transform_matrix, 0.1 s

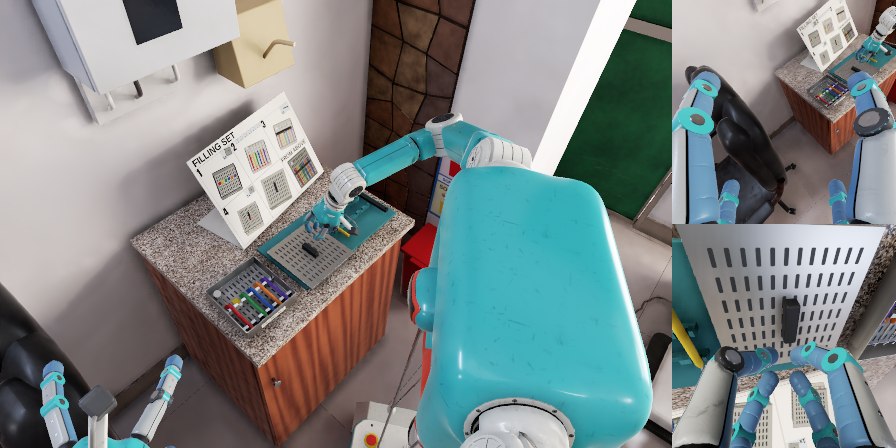R 421 -368 854, 39 3 -92, 89 25 39, 19, tips 0 -16 123, 16 0 123, 0 16 123, -16 0 123. L 441 330 1340, 47 -71 -52, -62 -69 38, 126, tips 0 73 123, 73 0 123, 0 -73 123, -73 0 123. Base. Camera 202 442 1792, 13 -66 -74, -98 -21 1
right matrix: -0.237 0.889 0.391 0.421 0.969 0.246 0.029 -0.368 -0.070 0.386 -0.920 0.854; gripper: 0.019; thumb: 0.000 -0.016 0.123; index: 0.016 0.000 0.123; middle: 0.000 0.016 0.123; ring: -0.016 0.000 0.123
left matrix: 0.627 -0.619 0.474 0.441 -0.143 -0.689 -0.711 0.330 0.766 0.378 -0.520 1.340; gripper: 0.126; thumb: 0.000 0.073 0.123; index: 0.073 0.000 0.123; middle: 0.000 -0.073 0.123; ring: -0.073 0.000 0.123
base: 0.000 0.000 0.000

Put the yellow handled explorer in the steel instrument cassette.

right matrix: -0.233 0.960 0.155 0.396 0.972 0.234 0.009 -0.417 -0.028 0.153 -0.988 0.850; thumb: 0.000 -0.015 0.123; index: 0.017 0.000 0.123
left matrix: 0.627 -0.618 0.474 0.441 -0.143 -0.689 -0.710 0.330 0.766 0.378 -0.521 1.340
